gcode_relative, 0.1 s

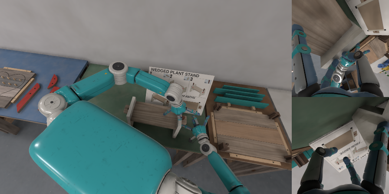R 489 -251 77, 77 59 -24, 3 34 94, 24, tips 0 -19 123, 96 0 109, 0 19 123, -95 0 110. L 411 -170 177, 13 -35 -93, 94 34 0, 16, tips 0 14 122, 96 0 109, 0 -15 122, -96 0 109. Base. Camera -15 -167 878, 50 28 -82, 52 -86 2

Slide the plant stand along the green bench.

T1 G91 G1 X0.4 Y1.2 Z0.9 A0.0 B0.0 C0.0 S24.0
T2 G91 G1 X0.0 Y0.0 Z0.0 A0.0 B0.0 C0.0 S42.0
T2 M100 (thumb) 0.0 1.3 0.2
